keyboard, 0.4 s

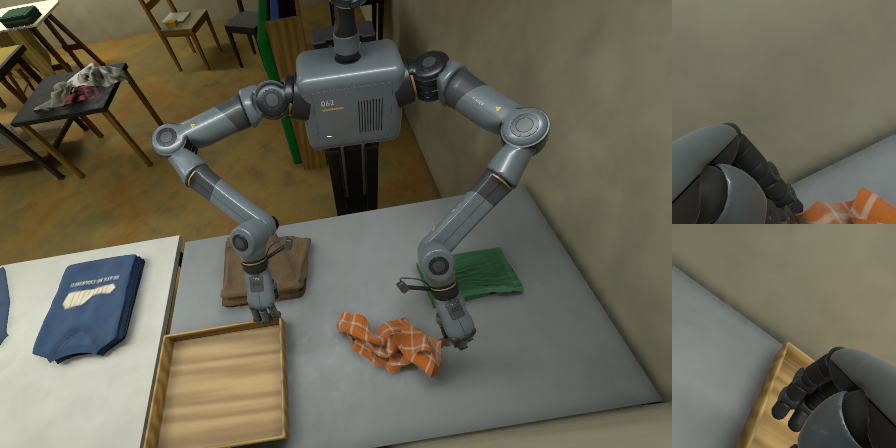R -252 800 287, -1 100 2, 5 2 -100, 34, tips 17 21 124, 26 72 125, 6 72 124, -15 72 121. L 197 819 189, 7 99 -16, -37 17 91, 0, tips 15 -42 124, 24 -51 125, 6 -52 125, -13 -48 121. Base. Camera 999, -9 82 56, 99 10 0

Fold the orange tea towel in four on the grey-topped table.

R> a5 w2 e1 x1 L> a36 f1 s19 e3 B -9 0 2.8
